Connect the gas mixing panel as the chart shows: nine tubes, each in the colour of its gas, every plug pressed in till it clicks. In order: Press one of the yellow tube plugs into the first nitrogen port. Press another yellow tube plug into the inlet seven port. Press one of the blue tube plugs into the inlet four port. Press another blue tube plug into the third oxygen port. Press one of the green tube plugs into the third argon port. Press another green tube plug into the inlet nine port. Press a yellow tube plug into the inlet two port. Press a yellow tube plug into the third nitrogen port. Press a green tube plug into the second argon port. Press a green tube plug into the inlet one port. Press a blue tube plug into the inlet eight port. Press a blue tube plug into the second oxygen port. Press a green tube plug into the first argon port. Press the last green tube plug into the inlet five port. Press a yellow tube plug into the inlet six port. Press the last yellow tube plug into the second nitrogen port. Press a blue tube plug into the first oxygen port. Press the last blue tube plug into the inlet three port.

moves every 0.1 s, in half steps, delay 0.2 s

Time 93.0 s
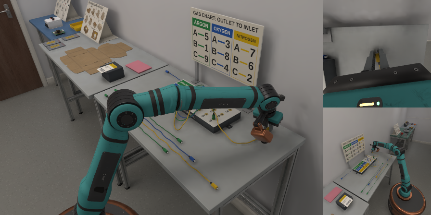C535 R603706485525593528575500434013

R434498404498454500500
R439498411498456500500
R452506433498466500500
R467510454500476500510
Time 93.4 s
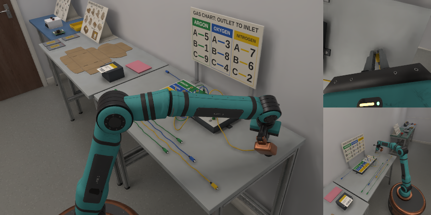C535 R593706469517593534590500457013

R483510477500488500507
R491506490
hold
R496498500498500500497
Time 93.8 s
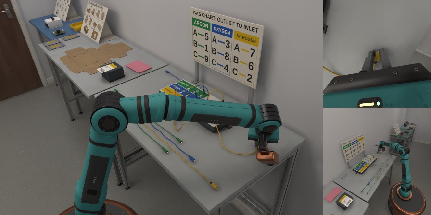C535 R588708461512592536595500469021

R498498500500500500490
R498498500496500502500
R498498498480500507508
R496498494461500512500
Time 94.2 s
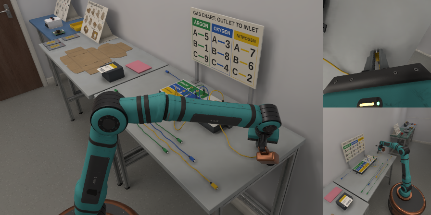C535 R588708461512593536595500469012

R496498494445500517500
R493498490437500520500
R493496490431500520500
R495496490429500522500
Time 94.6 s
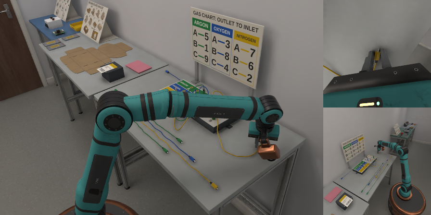C535 R587708460505599515595500470021

R495492490429500522500
R495492490429500522500
R496492492429500522500
R496492496429500522500
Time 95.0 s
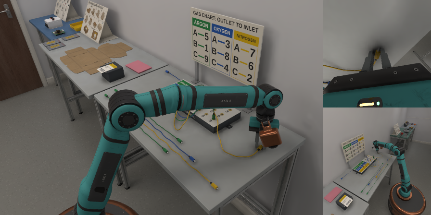C535 R587708459492597476595500470021

R498492498429500522500
R496492500431500520500
R496492502441500517500
R496496502453500513480
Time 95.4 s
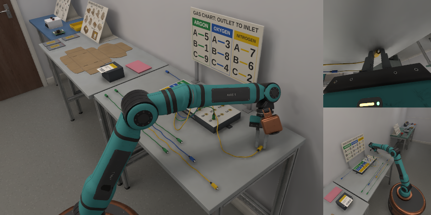C535 R587707458481578441595500470020

R498496500471502510500
hold
R498498500
hold
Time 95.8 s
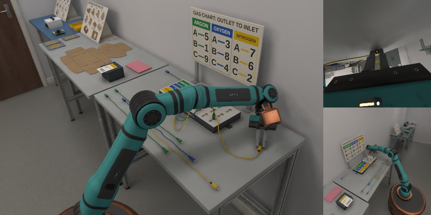C535 R587707458475560424595500469013

hold
R496498500500500500510
R496498500500500498507
hold
hold
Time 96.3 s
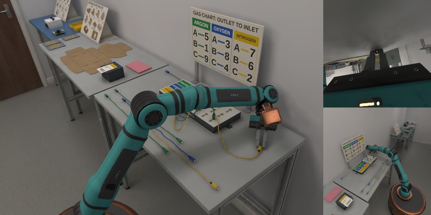C535 R587707458475559423595500469015

R498496496
R495498490
R493498488500500500480
hold
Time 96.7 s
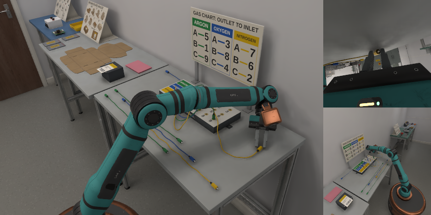C535 R587707458475559423595500469020

hold
hold
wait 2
R498500498500500500514
hold
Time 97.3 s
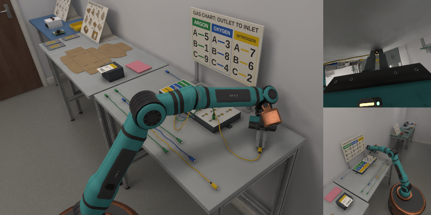C535 R586707457475559423595500469012

hold
hold
R498482500500492500500
R498456500500480500500
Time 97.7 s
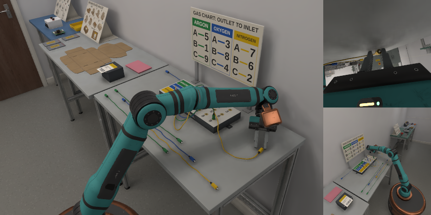C535 R586707456475559423595500469026

R498430498496462500500
R498416498490440501500
R500416498484424499500
R500422496478414497500
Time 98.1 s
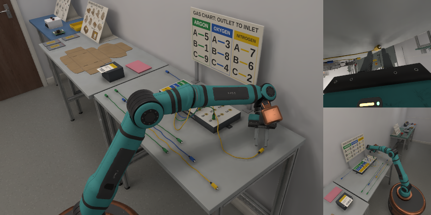C535 R586702456482558421598500478026

R502430496476410495500
R500434498473408491500
R500438498477408487500
R500442500479406485500
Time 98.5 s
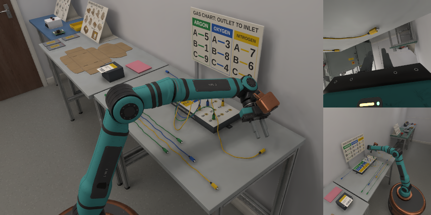C535 R587690455520549415597500523026

R500450498485406487500
R498460500489404489500
R496472500495404490500
R494484500498404494500
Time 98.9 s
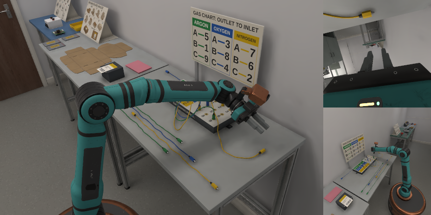C535 R588680455564536432573500568026

R494498500500404500500
R494510500502404506500
R492516500503416510500
R492512500502440508500
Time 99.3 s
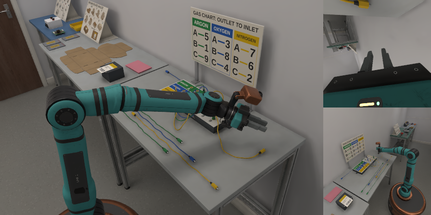C535 R588677455591532473528501596026

hold
hold
hold
hold
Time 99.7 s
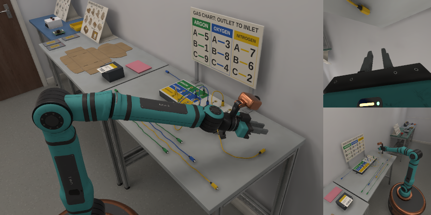C535 R587679455593536509490500600026

R496496498500500500500
hold
hold
R498496500
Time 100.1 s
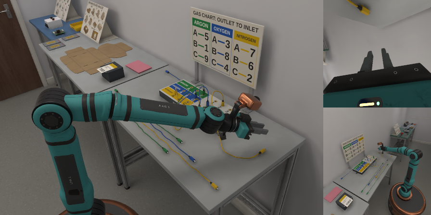C535 R587680455593536511489500599026

hold
hold
R498502500494502502500
R500510498490502505500
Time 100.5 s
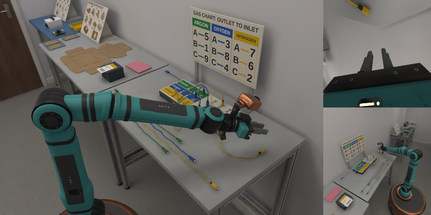C535 R587679455593536510489500599026

R500516498485502511500
R500520496483502515500
R498522498483500519500
R498526498483496523500
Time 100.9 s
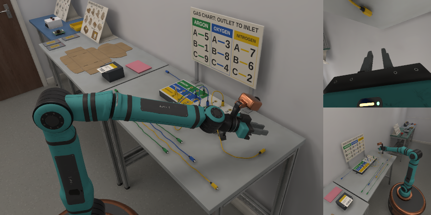C535 R587681454592538508490504599026

R498526498485490525500
R498526498489486527500
R498526498493480526500
R498524500497474526500
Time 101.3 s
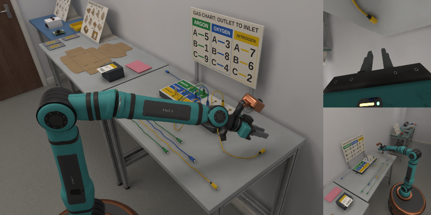C535 R588685453587550505488512598026

R498524500501468522500
R498524500507464518500
R498522500513460511500
R498520500516460503500
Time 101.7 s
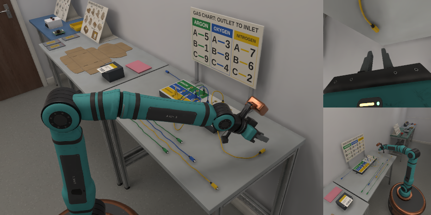C535 R587690453577562514473512596026

R498516500518462497500
R498514500520464491500
R498510500515472489500
hold
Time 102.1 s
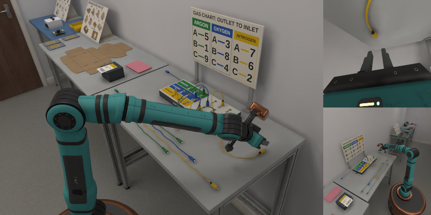C535 R587694453569564535452503588026

hold
hold
R498498500502500500500
hold
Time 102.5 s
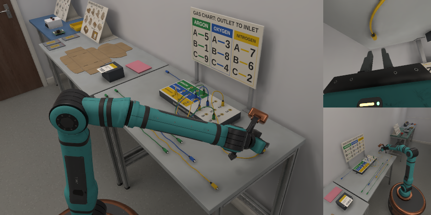C535 R588696453567558547442500582026

hold
R496496500
hold
hold
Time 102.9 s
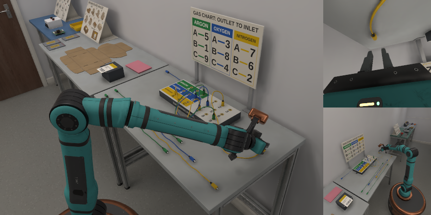C535 R588696453567557548442500582026

hold
R496496502
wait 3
R498500500
R498516500
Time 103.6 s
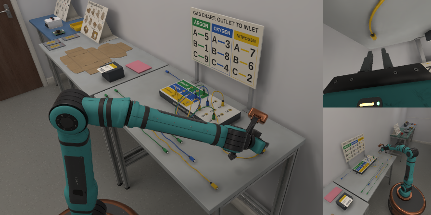C535 R587696453567557548442500582026

R500532500
R500546500
R500548498
R498542498
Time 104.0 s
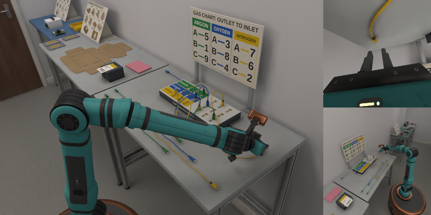C535 R587699453567557548442499582026

R498532500
R496518500
hold
hold
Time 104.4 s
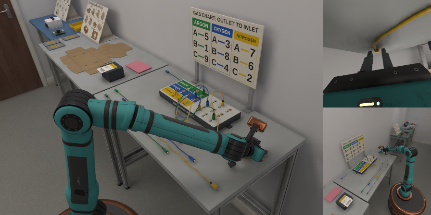C535 R588706453567557548442499582026

R498496500500500500474
hold
hold
hold
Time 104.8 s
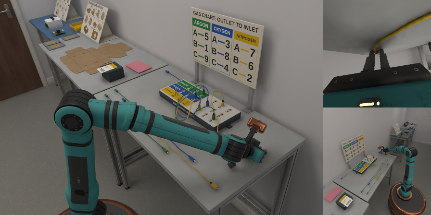C535 R588707453567557548442499582014

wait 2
R496468502496496502500
R496436502494490506500
R489406511491482511500
R479398523487474515500
R461408550479464521500
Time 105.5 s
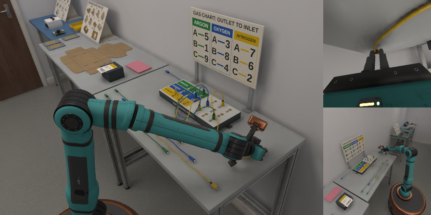C535 R588703453565559548441500580013

R442424573473456526500
R427440592468450528500
R420450601465448526500
R416456603463446524500
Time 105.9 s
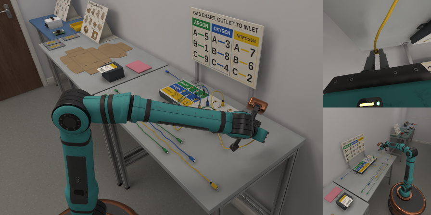C535 R583688460549570552427501568013

R416458605461446522500
R416460605461446518500
R416464605459446516500
R414468605459446512500
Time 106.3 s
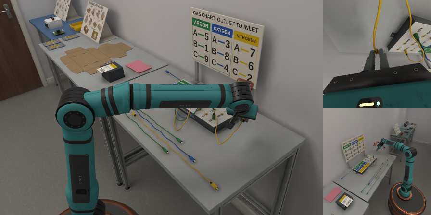C535 R570681476523586546410501544013

R414472605457446510500
R414476605456446506500
R416480605456446503500
R416484605458446498500
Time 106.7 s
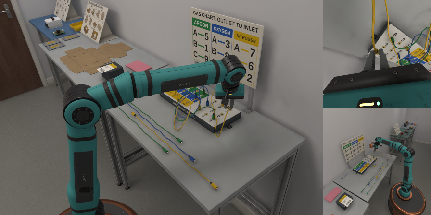C535 R557675493505596528401501514013

R416488603458446496500
R416494603457446492500
R418498601459446488500
R418500601459448484500
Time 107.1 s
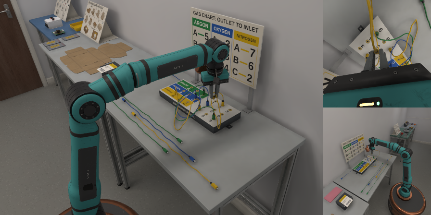C535 R543673511500600503401501483013

R419502599461448482500
R419504599463448480500
R421508597465448478500
R427524588468448474500
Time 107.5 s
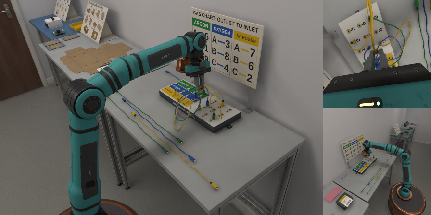C535 R530673528511598481411501454013

R438544576470450472500
R459566550477458475500
R477580525483466481500
R492576508489476487500
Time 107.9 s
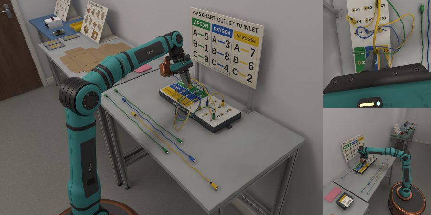C535 R518677543532589468429500430013

R498560500493484490500
R500536498
R498516498500496498500
hold
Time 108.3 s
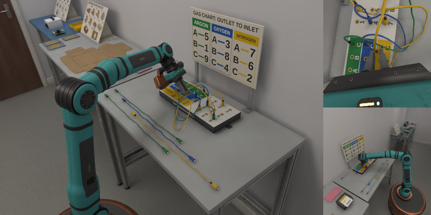C535 R516689547546583467441500419013

hold
hold
R500496496500500498500
hold
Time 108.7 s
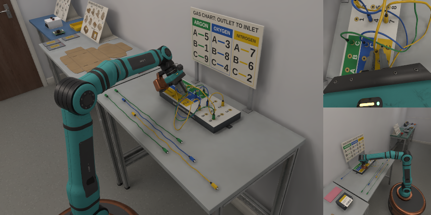C535 R515692547547582467443500418013

hold
R500498498
R502502492
R503506482
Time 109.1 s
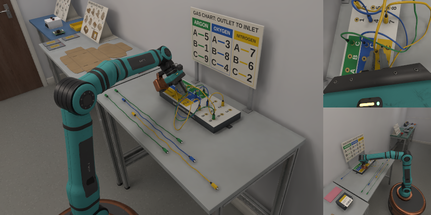C535 R515692547548582467443500418013

R504508472
R506504464
R504504468
R503508478
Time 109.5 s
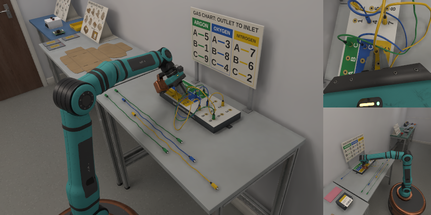C535 R516693544548582467443500418013

R501516490
R500520496
R500520498
R500522498
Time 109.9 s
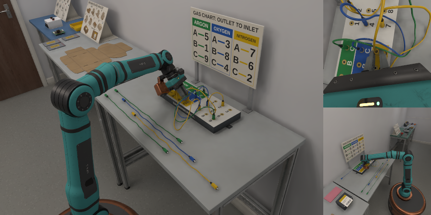C535 R517695541548582467443500418013

R500520498
R500518498
hold
hold
